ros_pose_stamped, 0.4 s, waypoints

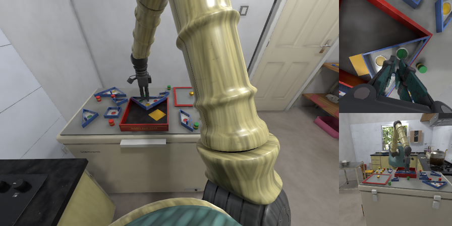R 724 -409 946, 0 -1 -100, 88 -47 0, 11. Base. Head -43 40. Camera 113 -58 1386, 56 -52 -64, -68 -74 0
pose: {position: {x: 0.7244, y: -0.4090, z: 0.9461}, orientation: {x: 0.858, y: 0.514, z: -0.002, w: 0.002}}
gripper: {position: 0.0110}
base: {forward: 0.0000, left: 0.0000, turn_left: 0.000}
head: {pan: -0.742, tilt: 0.696}

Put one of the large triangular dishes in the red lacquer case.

pose: {position: {x: 0.7252, y: -0.4096, z: 0.9230}, orientation: {x: 0.858, y: 0.513, z: -0.002, w: 0.002}}
gripper: {position: 0.0000}
base: {forward: 0.0001, left: 0.0000, turn_left: 0.000}
